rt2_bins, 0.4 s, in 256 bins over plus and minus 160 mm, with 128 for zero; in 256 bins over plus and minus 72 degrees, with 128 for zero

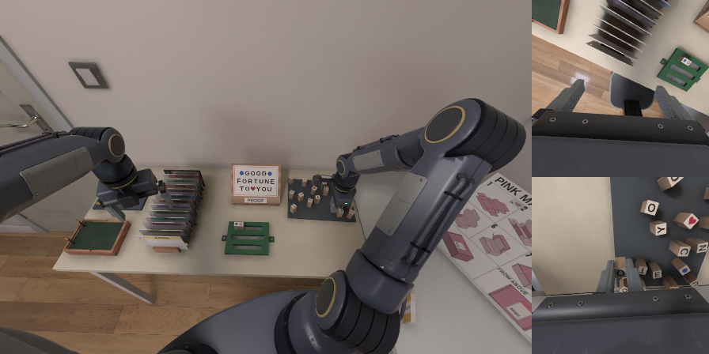R 379 -410 87, 0 0 -100, 94 -35 0, 16. L 444 165 276, 0 0 -100, 0 -100 0, 110. Base. Camera 45 -27 776, 61 -22 -76, -34 -94 0

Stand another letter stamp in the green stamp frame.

0 141 194 140 128 129 84 255 128 128 128 128 128 128 0 128 128 128
